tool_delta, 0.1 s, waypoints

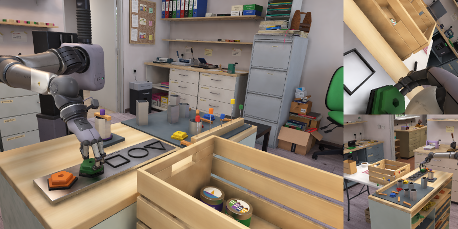R -190 300 552, 0 100 -1, 74 0 -67, 38, tips 12 13 104, 20 64 105, 5 64 105, -8 36 47. Base. Camera 340, 1 28 96, 100 -5 0

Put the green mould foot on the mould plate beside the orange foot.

R500499505500500500486t501520496i499490498m500490498r500500500 B500500500
